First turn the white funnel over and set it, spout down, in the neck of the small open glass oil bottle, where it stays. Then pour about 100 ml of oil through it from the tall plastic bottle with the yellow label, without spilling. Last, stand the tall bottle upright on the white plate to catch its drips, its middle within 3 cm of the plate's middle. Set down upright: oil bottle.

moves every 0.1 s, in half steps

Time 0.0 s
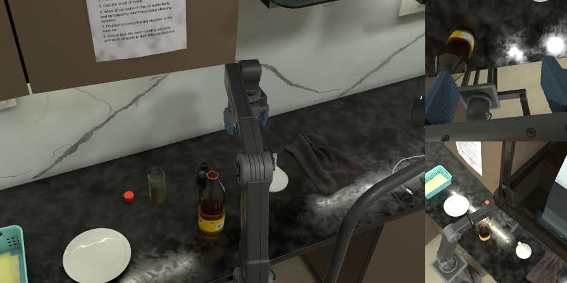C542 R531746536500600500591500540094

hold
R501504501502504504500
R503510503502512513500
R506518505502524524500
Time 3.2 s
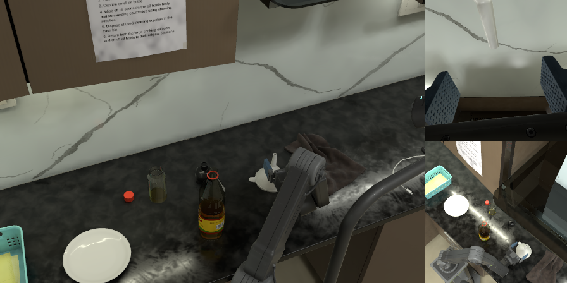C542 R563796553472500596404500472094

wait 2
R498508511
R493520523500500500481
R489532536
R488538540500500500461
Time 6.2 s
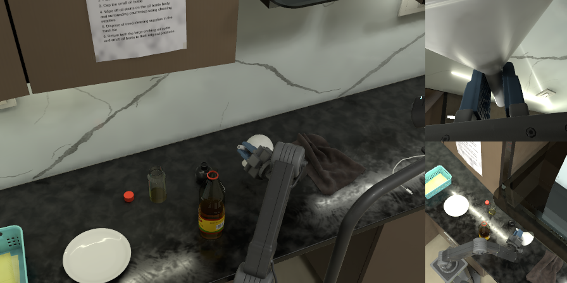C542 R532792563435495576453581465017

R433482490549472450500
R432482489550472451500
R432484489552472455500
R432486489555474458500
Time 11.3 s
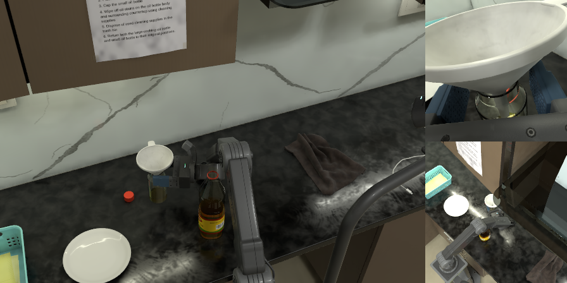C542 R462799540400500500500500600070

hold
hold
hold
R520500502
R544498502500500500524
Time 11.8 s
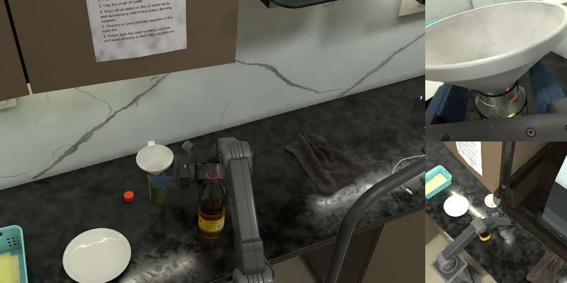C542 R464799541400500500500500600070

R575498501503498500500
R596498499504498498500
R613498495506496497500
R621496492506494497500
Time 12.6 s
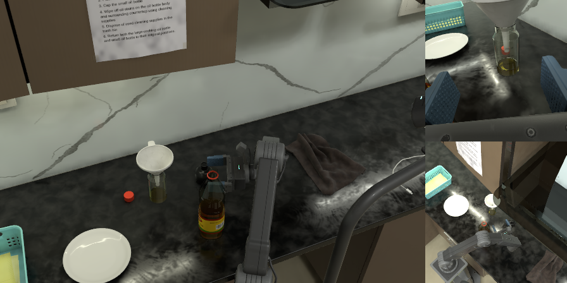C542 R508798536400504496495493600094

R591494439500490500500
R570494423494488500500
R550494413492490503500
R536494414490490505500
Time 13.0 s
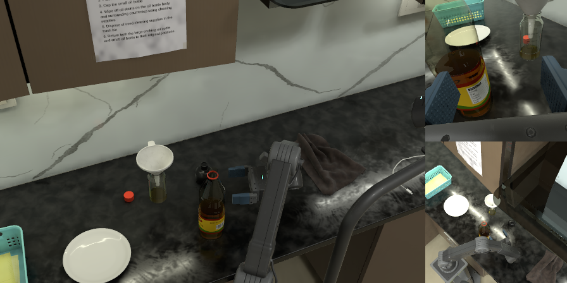C542 R524796522401504489489495599094

R524496427490492505500
R516496444493494505500
R510498468
hold
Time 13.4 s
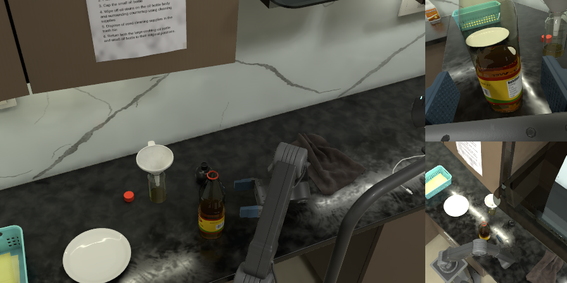C542 R527796510401500485485500599094

hold
hold
R479500497
R457500493
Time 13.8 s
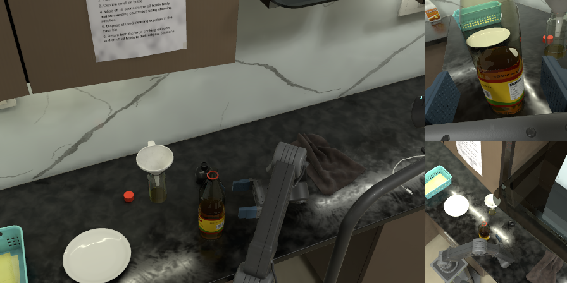C542 R526796510401500485485500599094

R437500489
R429500489
R429500489
R434500489
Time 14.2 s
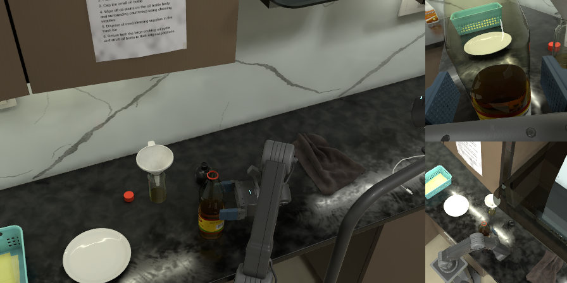C542 R511796507401500485485500599094

R449500491
R464500494
R483500498
hold
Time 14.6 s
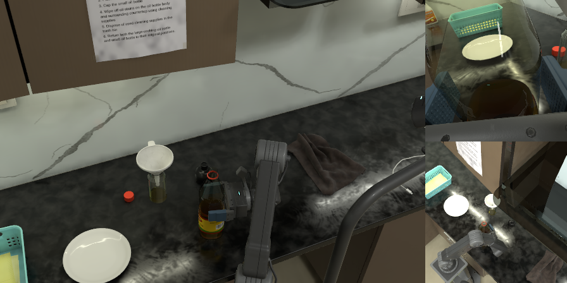C542 R504796506401500485485500599094

R500500500
R500500500500500500495
hold
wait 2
R500500500500500500495
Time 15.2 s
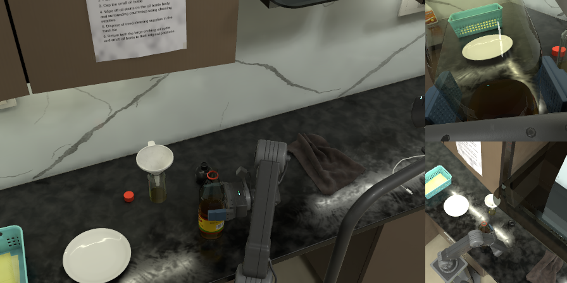C542 R504796506401500485485500599089

R500500500500500500495
R500500500500500500495
R500500500500500500495
R500500500500500500495
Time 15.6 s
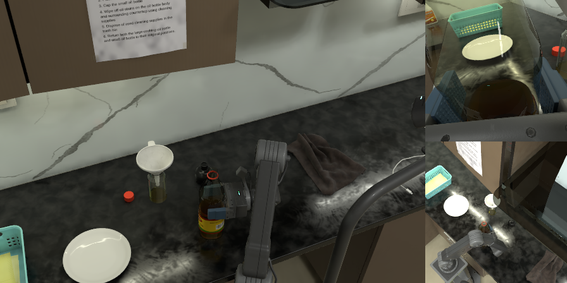C542 R504796506401500485485500599077

R500500500500500500495
hold
R500500500500500500495
hold
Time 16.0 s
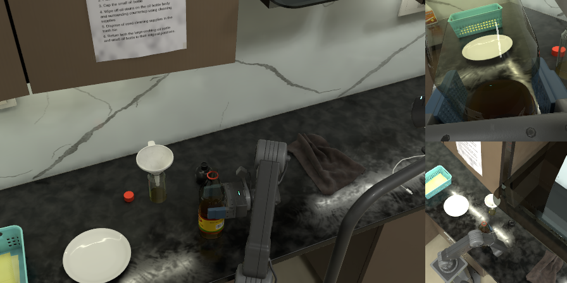C542 R504796506401500485485500599075

hold
hold
R500500500500500500495
hold
R500500500500500500505
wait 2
R500484500
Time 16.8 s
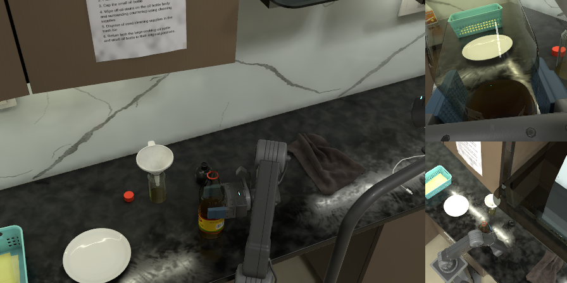C542 R504796506401500485485500599074

R497468500
R484456499499496499500
R467452500499494499500
R446452500498492496500
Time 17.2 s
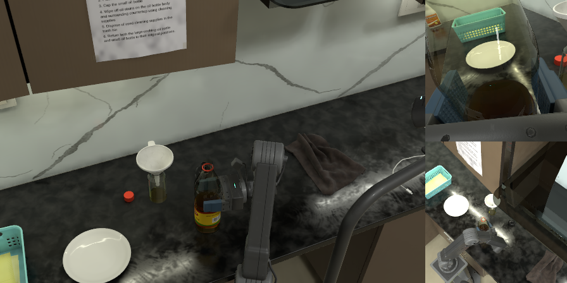C542 R499787506402501482482501598074

R430454496495490493500
R423462495488492489500
R423472495484494488500
R433480496477498487500
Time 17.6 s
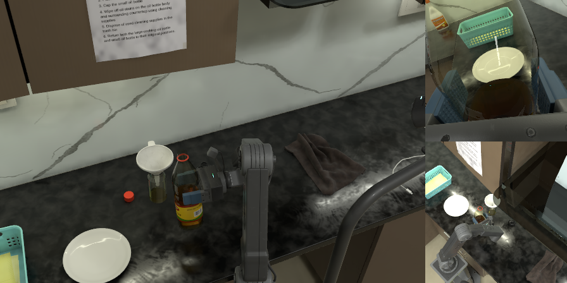C542 R486781505403506476477510597074

R445486495471500487500
R459490495467504489500
R466492496464506492500
R471496496461506492500
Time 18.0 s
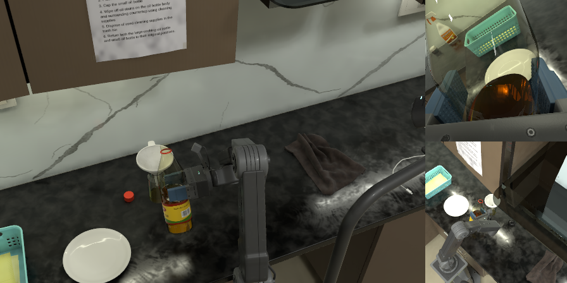C542 R475778504403508477481536591074

R476496497461506492500
R479498497463506493500
R481498497462506495500
R484500496462506495500
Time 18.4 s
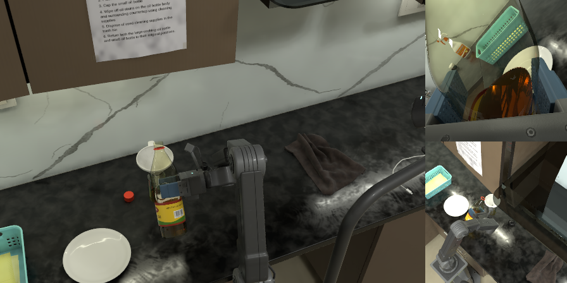C542 R470778503403506479487561578074

R486498498460506496500
R486498498460506496500
R486500498460506496500
R487500496462506497500
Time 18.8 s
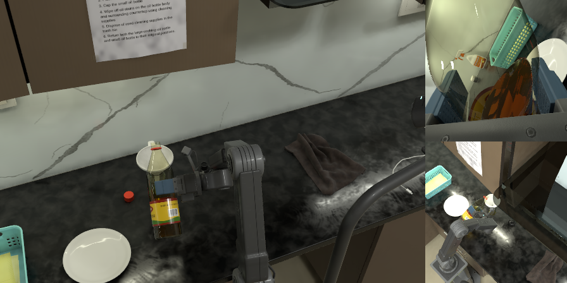C542 R467778503402503482492580559074

R487500496462506497500
R489500498462504497500
R490498499463504499500
R496494499467502497500
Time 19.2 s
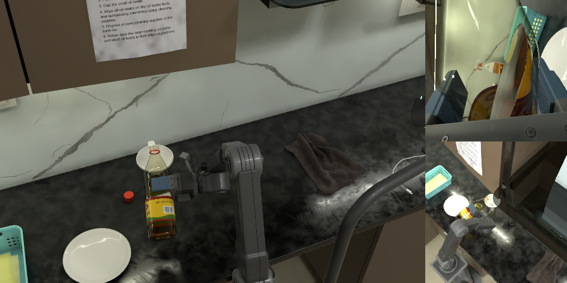C542 R465778502401500485494593537075

R499492499471500496500
R500490500476500497500
R499490501480500498500
R499492501486500498500
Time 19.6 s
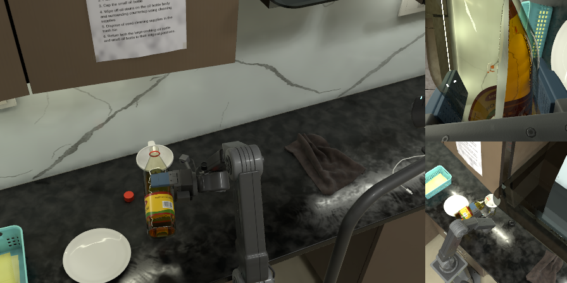C542 R465777502401500484497598522075

R500494500489500498500
hold
hold
hold
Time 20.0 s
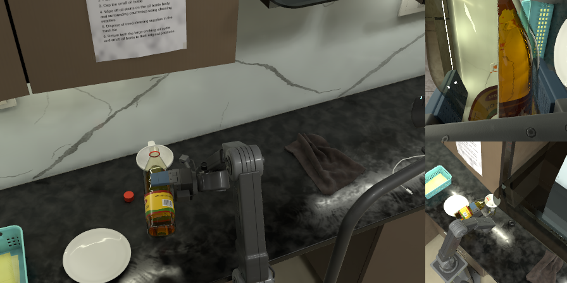C542 R465776502401500485497598519074

hold
hold
hold
hold
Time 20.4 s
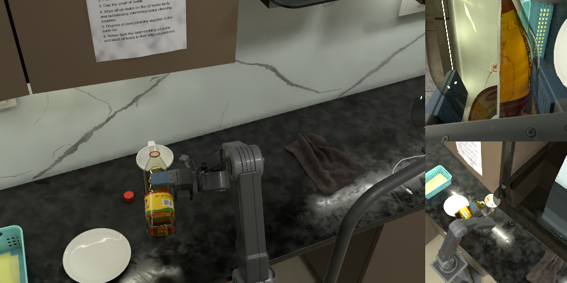C542 R465777502401500485497598519074

hold
hold
hold
hold
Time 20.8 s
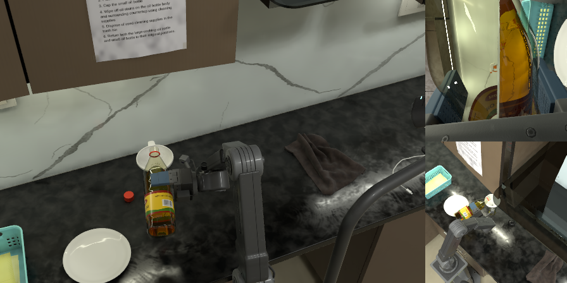C542 R465777502401500485497598519074

hold
hold
R500490500487500499500
R499480501479500497500
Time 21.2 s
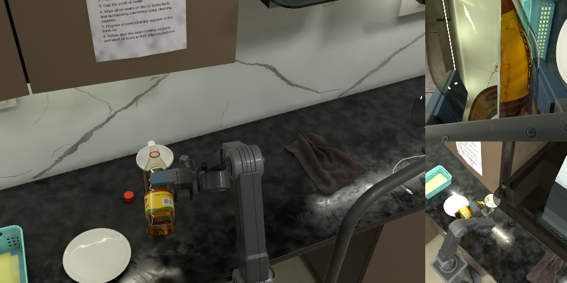C542 R465775502401500485498599514075

R500478503479500497500
R500482500486500498500
R500486500490500499500
R500488500490500499500
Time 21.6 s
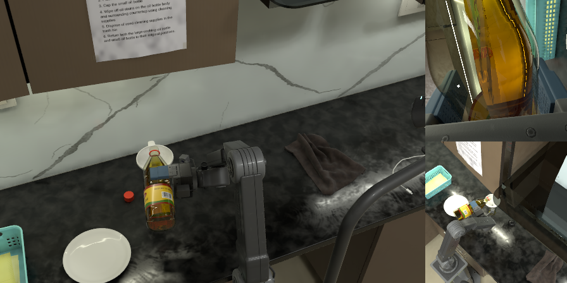C542 R465772503401500485500600504075

hold
R500494500496500499500
R500496500497500500500
R500496500
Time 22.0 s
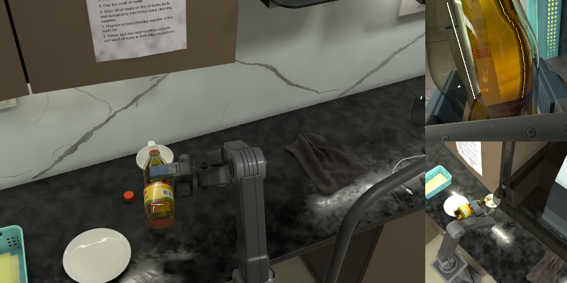C542 R465771503401500484500600501074

hold
hold
hold
hold
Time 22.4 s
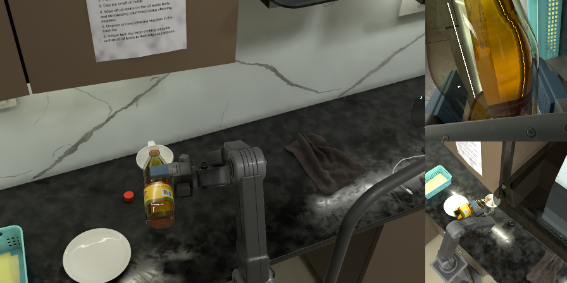C542 R465771503401500484500600501074

R500498500
R500496500497500500500
hold
hold
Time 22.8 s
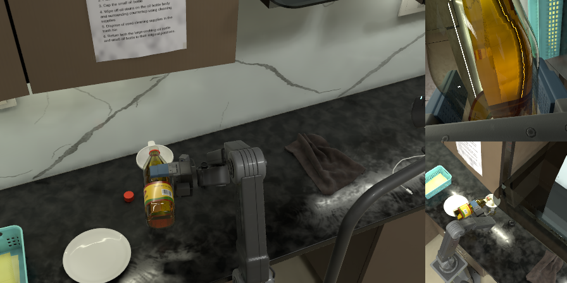C542 R465771503401500484500600501074

hold
hold
hold
R500498500
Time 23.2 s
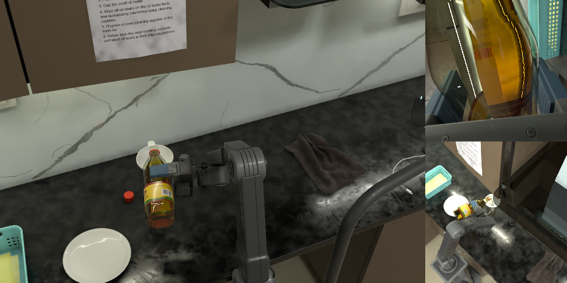C542 R465771503401500484500600501074

hold
hold
hold
hold
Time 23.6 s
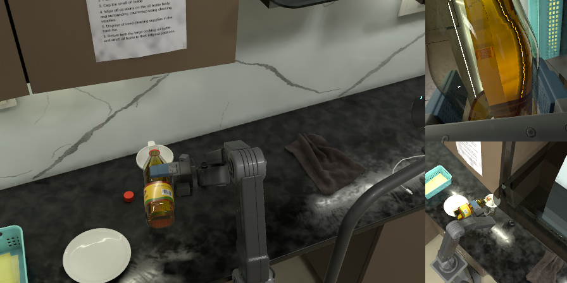C542 R465771503401500484500600501074

hold
hold
hold
hold
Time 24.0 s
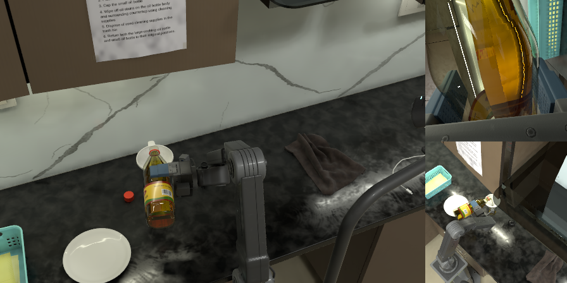C542 R465771503401500484500600501074

hold
hold
hold
hold
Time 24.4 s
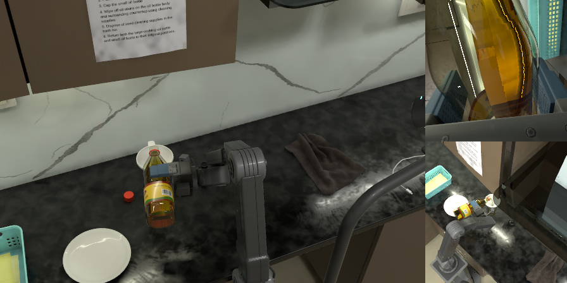C542 R465771503401500484500600501074

hold
hold
hold
hold
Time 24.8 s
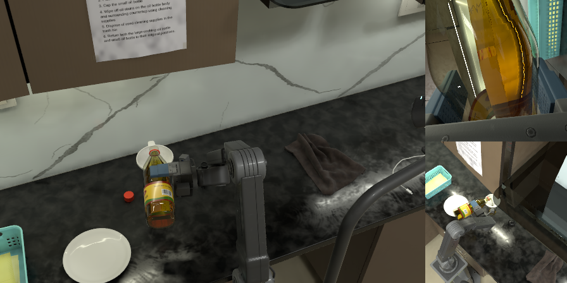C542 R465771503401500484500600501074

hold
R500498500499500499500
hold
hold
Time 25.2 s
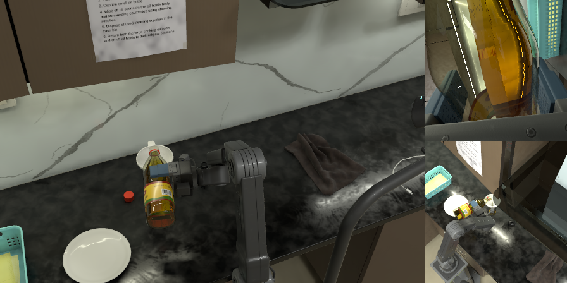C542 R465771503401500484500600500074

hold
hold
hold
hold
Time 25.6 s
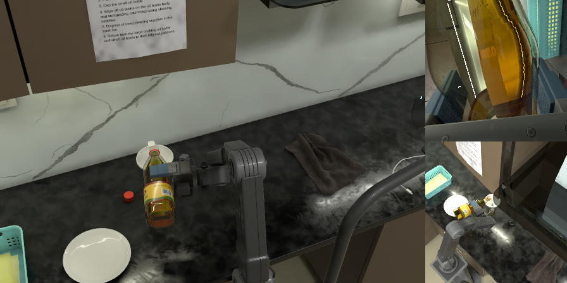C542 R465771503401500484500600500074

hold
R500500500
R500504500504500501500
R500514500511500502500
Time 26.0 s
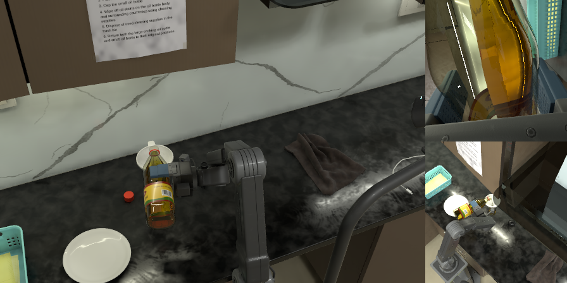C542 R465772503401500484500600503074

R501522499519500503500
R501524499521500503500
R501520499521500503500
R500512500
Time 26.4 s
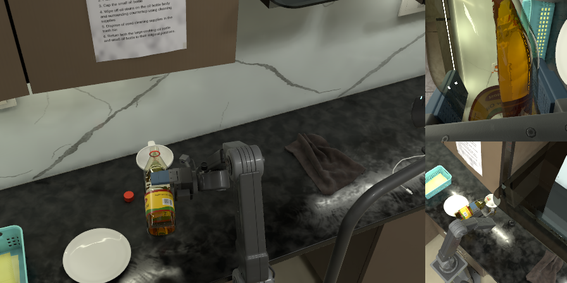C542 R465776502401500485497598519074

hold
hold
hold
hold
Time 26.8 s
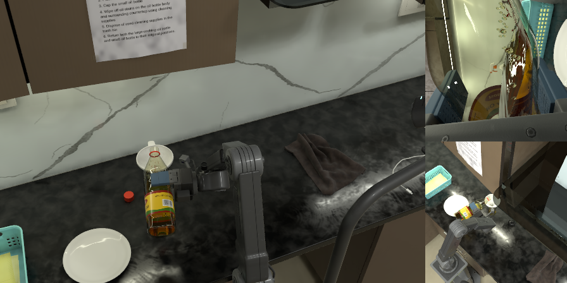C542 R465777502401500485497598519074

hold
R500498500500500500500
R499500499504500501500
R500504497510500501500
